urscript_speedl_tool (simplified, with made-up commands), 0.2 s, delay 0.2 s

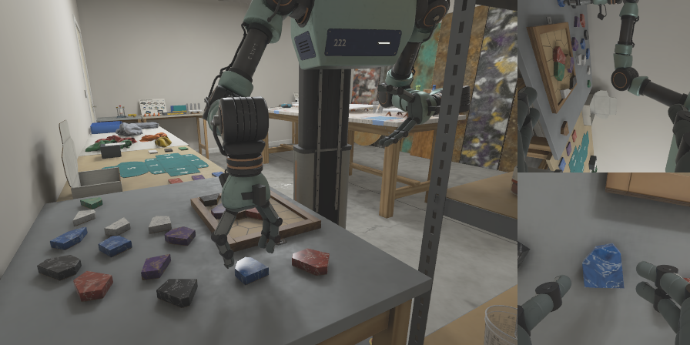R -26 278 474, 0 100 1, 79 -1 62, 65, tips 0 -42 146, 12 40 147, -12 41 147. L 342 77 814, -96 15 -25, -15 -99 0, 126, tips 0 75 145, 12 -74 147, -12 -74 147. Base. Camera 328, -1 27 96, 100 3 0

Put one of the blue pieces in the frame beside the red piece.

right: speedl(in_tool([0.000, 0.000, 0.000, 0.00, 0.00, 0.00]), a=5)
right: rq_move(121)
right: set_thumb([0.000, 0.000, 0.000])
right: set_index([0.000, 0.000, 0.000])
right: set_middle([0.000, 0.000, 0.000])
left: speedl(in_tool([-0.003, 0.001, 0.000, 0.00, 0.00, 0.00]), a=5)
left: rq_move(0)
left: set_thumb([0.000, 0.000, 0.000])
left: set_index([0.000, 0.000, 0.000])
left: set_middle([0.000, 0.000, 0.000])
set_base([0.000, 0.000, 0.00])
